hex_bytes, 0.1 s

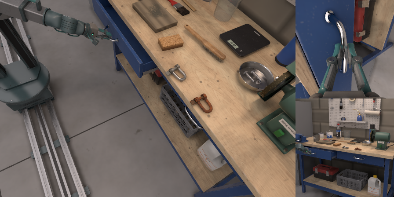R -179 753 848, 69 60 41, -51 80 -30, 11. Base. Camera 802, 6 86 50, 100 -7 0

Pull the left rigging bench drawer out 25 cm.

803897738800800800FFA800800800
